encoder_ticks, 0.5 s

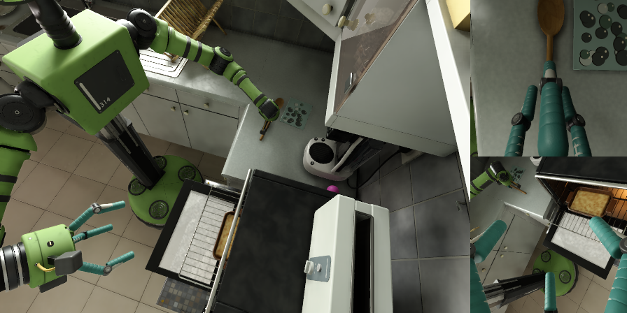R joints 46 62 -5 101 -69 93 -29, 467 -282 1296, 33 73 -60, 90 -44 -4, 102. L joints 49 40 -58 65 28 -96 145, 520 463 927, -6 60 -80, 82 48 30, 35. Torso joints 861. Camera 687 -237 1767, -21 42 -88, 86 52 4
2569,2759,1997,3197,1262,3111,1718,102,2611,2504,1389,2786,2365,953,3698,35,861

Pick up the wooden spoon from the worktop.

2568,2760,1998,3198,1263,3111,1718,102,2591,2460,1385,2659,2342,1055,3683,35,861
